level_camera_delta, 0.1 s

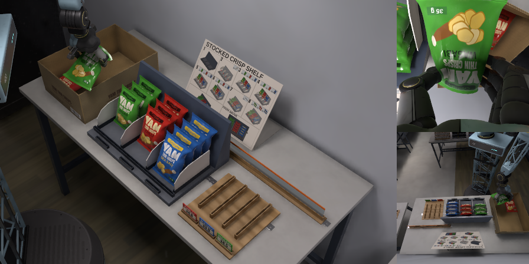R -424 1247 1634, 6 92 38, -84 -16 52, 78, tips 0 -52 176, 30 50 178, 0 50 178, -30 49 178. Base. Camera 1472, 0 72 70, 100 0 0

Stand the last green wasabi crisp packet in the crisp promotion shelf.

R516487479521496495498t500501500i500499500m500499500r500500500 B500500500
